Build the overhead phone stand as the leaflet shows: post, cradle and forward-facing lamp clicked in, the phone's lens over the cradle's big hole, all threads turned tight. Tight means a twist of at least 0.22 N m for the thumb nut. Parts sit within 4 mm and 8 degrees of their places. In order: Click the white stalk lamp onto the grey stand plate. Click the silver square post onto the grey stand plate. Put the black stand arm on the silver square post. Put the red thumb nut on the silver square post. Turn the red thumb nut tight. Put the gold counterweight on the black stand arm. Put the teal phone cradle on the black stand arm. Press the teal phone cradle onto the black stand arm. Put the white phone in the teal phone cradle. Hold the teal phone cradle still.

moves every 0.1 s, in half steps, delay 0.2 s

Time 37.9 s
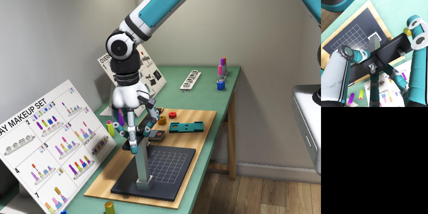C525 R472616465501600502405500532045t500469649i588471645m519523649r481523649l412472645e556497453

Rt500485496m510516495r490516495
Rt500492497
Rt500494498
R502490502t500507499i497501500m499499499r501499499l503501500
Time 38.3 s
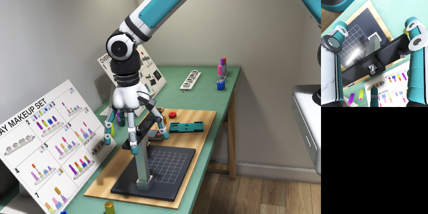C525 R472617465501600502405500532151t500416649i586472647m549567649r451567649l414472647e555497453

R504472504500500502500t500512500i494502500m497495500r503496500l506502500
R510454508500498508500t500512500i491503500m495493500r505493500l509503500
R523442519504492516500t500509500i490503500m494492500r506492500l510503500
R535442533509488526500t500506499i490503499m494492499r506491499l510503499
